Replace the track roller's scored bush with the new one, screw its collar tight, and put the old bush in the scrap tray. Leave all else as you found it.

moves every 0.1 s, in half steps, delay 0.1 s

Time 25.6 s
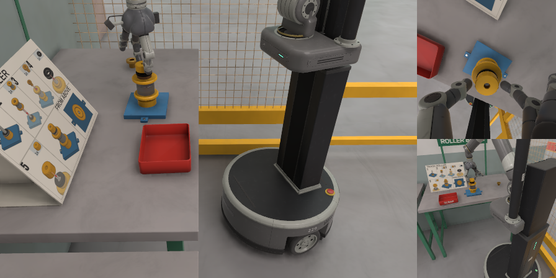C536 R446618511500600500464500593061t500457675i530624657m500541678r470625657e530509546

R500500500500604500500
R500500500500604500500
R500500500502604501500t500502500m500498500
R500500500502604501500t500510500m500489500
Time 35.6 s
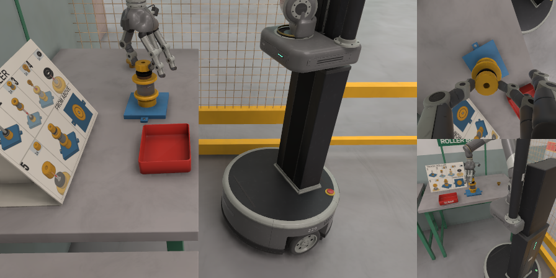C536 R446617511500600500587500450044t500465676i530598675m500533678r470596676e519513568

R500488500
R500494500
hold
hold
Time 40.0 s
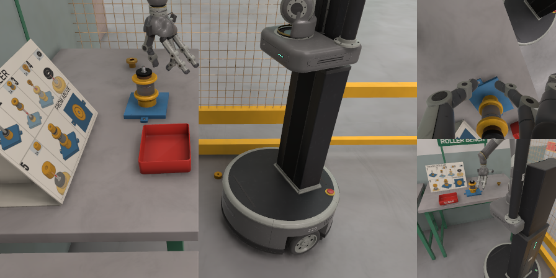C536 R458631541500600500586500449035t500469676i530625657m500528678r470625657e528506581

R511498525500504500500t500498500m500502500
R522494552500508500500t500490500m500511500
R533492574500514500500t500482500m500519500
R538492586500520500500t500480500m500520500
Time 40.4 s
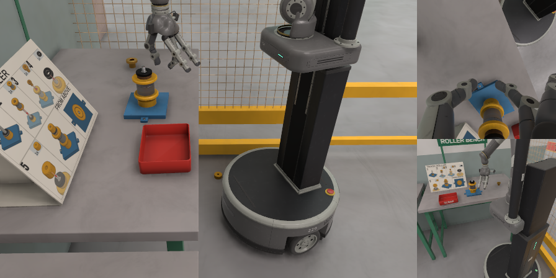C536 R460631546500600500585500447040t500467676i530625657m500531678r470625657e532504583

R539492591500524500500
R540490593500526500500
R542490594500528497500
R542492594500530497500
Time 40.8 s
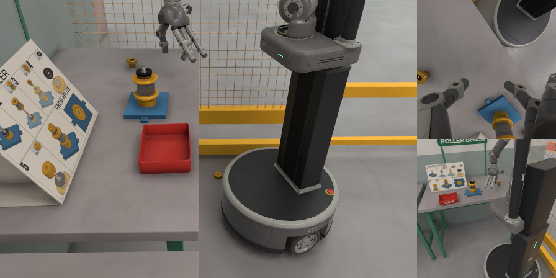C536 R468629566499600500574500433077t500449676i530625657m500550678r470625657e544498586

R539492594501528498500
R540492596501528498500
R542492594500530500500
R540494596500528500500
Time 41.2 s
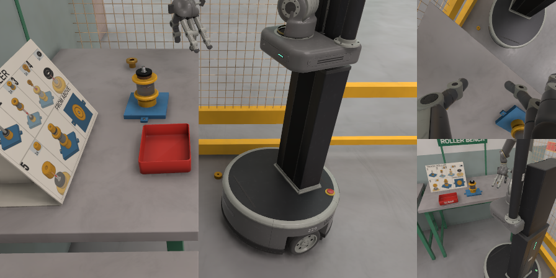C536 R478627587500600499557500418079t500448676i530625657m500550678r470625657e554495587

R542494594501528498500
R540494593501528498500
R540494593501528498500
R540496596501530498500
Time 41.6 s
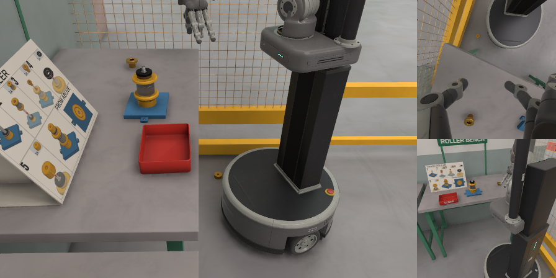C536 R486626608500600499538499408079t500448676i530625657m500550678r470625657e560494588

R540496596501530498500
R540498596501528498500
R542498594503528500500
R542500594503528500500
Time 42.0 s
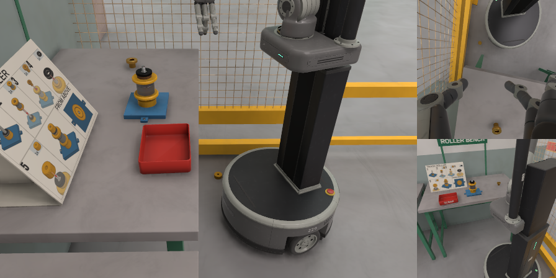C536 R495625630500600499517499401079t500448676i530625657m500550678r470625657e562494592

R540502593500528500500
R540508593500528500500
R537512590503526500500
R535518580503522500500
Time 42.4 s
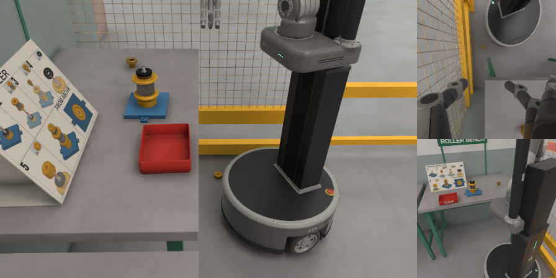C536 R504626651500600499495499400079t500448676i530625657m500550678r470625657e562496599

R527526558501516498500e497516542
R516530537501510498500
R507520516
hold
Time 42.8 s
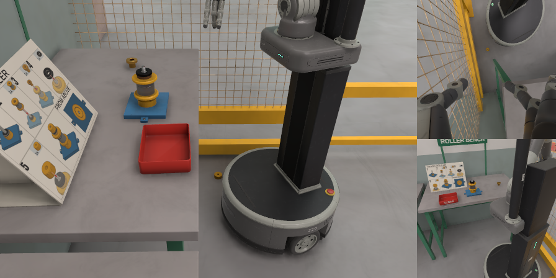C536 R510631664500600499482499402079t500448676i530625657m500550678r470625657e561499608

hold
hold
hold
R513502497500512500500t500505500m500495500
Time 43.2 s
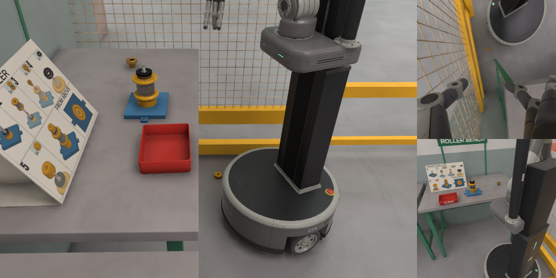C536 R510632665500600500482500402079t500448676i530625657m500550678r470625657e561499608

R526504493500526500500
R530510491500548500500t500505500m500495500
R528518492500568500500t500501500m500499500
R522522492500582500500t500507499i500498501m500490499r500498501
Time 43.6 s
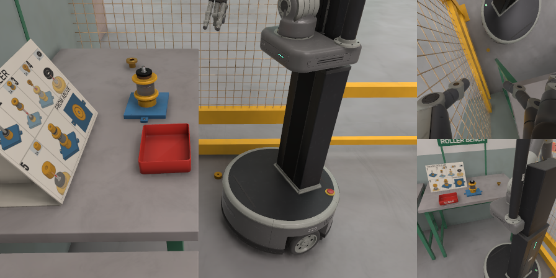C536 R515633664500600500461500408071t500452676i530625657m500546678r470625657e562498607

R518524494500590500500t500503500i500500499m500498500r500500499
R514528493500592500500t500507499i500499501m500490499r500499501
R511532493500594500500t500499500i500502499m500502500r500502498
R509532495500592500500
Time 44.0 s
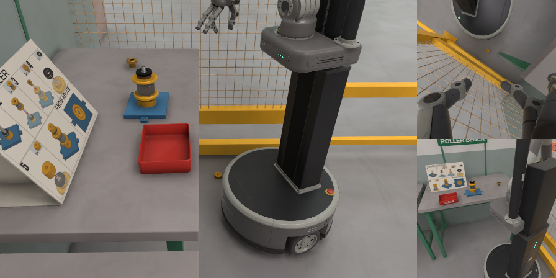C536 R519638662500600500412500452062t500456676i530624657m500541678r470624657e559499606

R507532495500592500500m500505501
R504530495500592500500r500504496
R503532497500592500500r500505496
R501532498500592500500
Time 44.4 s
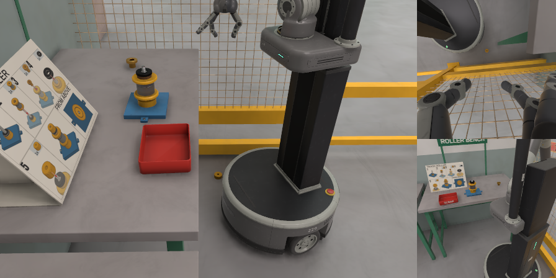C536 R520646661500600499403500523065t500455675i530623658m500543678r470620661e553501607

R501532496500594500500r500504496
R501532496501594498500r500501499
R501532496501592498500
R497532497502592501500
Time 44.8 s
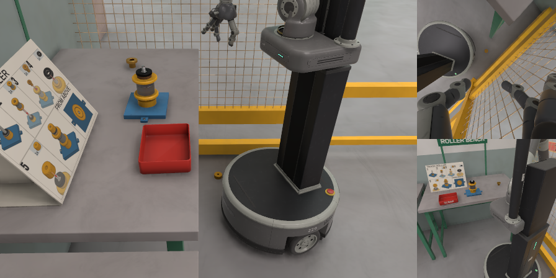C536 R521653661500600499442501582066t500454675i530623658m500543678r470625657e545504608

R497532497502592501500
R498532499500592500500
R497532497500590500500
R497532497500586500500e463522504
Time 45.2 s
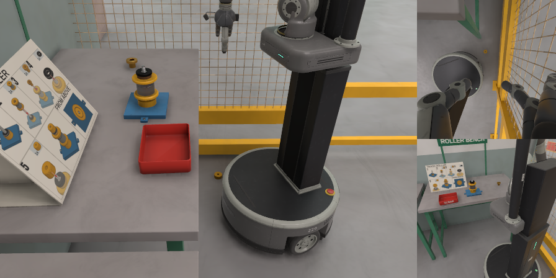C536 R520660660500600500511500599066t500454675i530623658m500543678r470625657e536509607

R497532497502578501500
R498532499502556501500
R500534497500536500500
R497538497500516500500
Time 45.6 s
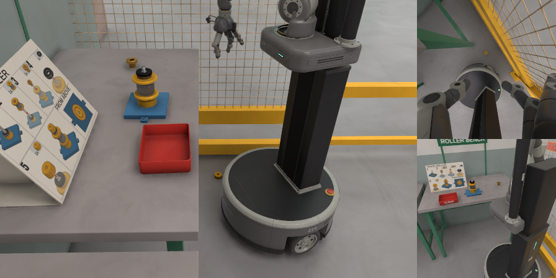C536 R520668660500600500563500577066t500454675i530623658m500543678r470625657e528514608

R494542498
R498526499
R500508500502500501500
hold
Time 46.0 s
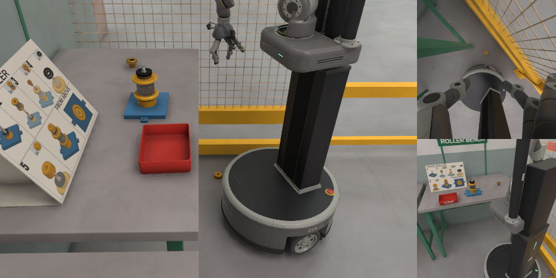C536 R519675659500600499569500573066t500454675i530623658m500543678r470625657e524520612

hold
hold
R500502500
R500510500e500512497
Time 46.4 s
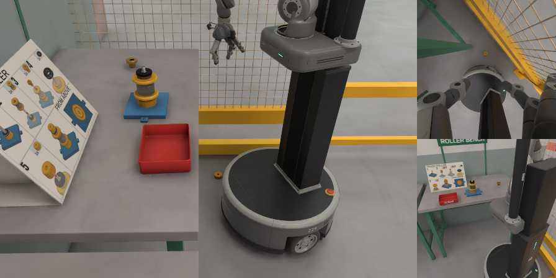C536 R519675659500600500569500572066t500454675i530623658m500543678r470625657e524519613

R500518500e500520497
R501524498e500526497
R500530500e501532498
R500538500e500540500
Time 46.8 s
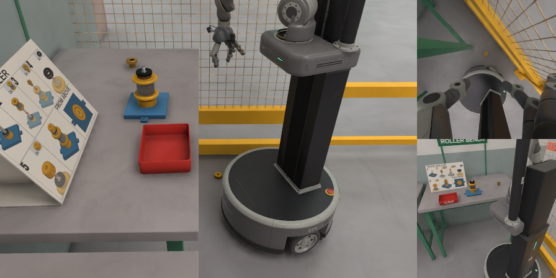C536 R519680659500600500569500572066t500454675i530623658m500543678r470625657e524523612

R500544500e499542502
R500550500e498546506
R500550500e498548506
R500546500e500544503
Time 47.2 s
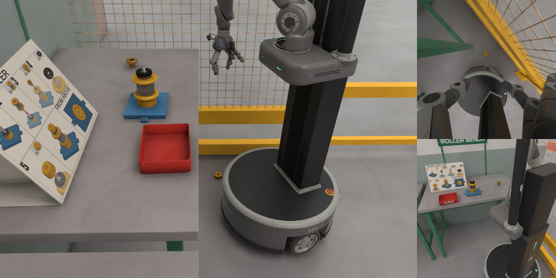C536 R519691659500600500569500572066t500454675i530623658m500543678r470625657e524533613

R498540499e500540500
R498538499e500538500
R500536500e501538498
R500538500e501540498
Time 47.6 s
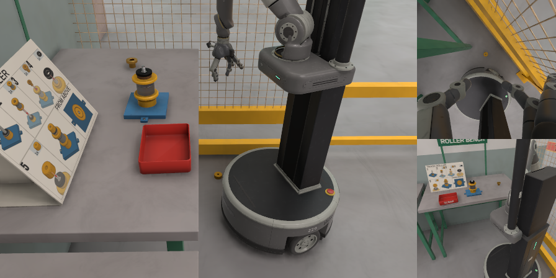C536 R519700659500600500569500572066t500454675i530623658m500543678r470625657e524542614

R500542500e500542500
R500540500e500540500
R500540500e502540501
R500540500e500540500
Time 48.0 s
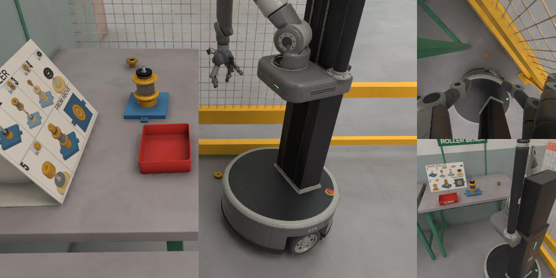C536 R519709659500600500569500572066t500454675i530623658m500543678r470625657e524551613

R500540500e500540500
R500538500e501538498
R500540500e500540500
R501540498e500540500
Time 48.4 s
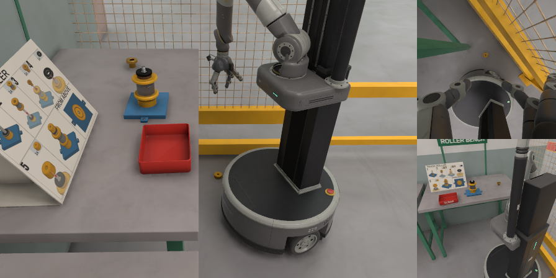C536 R519718659500600500569500572066t500454675i530623658m500543678r470625657e524560614

R500538500e500540500
R500536500e501538498
R500540500e500540500
R500540500e500540500
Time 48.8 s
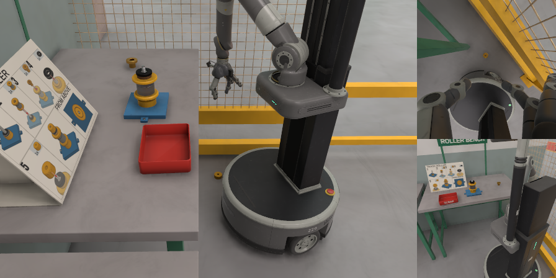C536 R519726659500600500569500572066t500454675i530623658m500543678r470625657e524569613

R500542500e500540500
R500542500e500542500
R500542500e500542500
R500540500e500540500
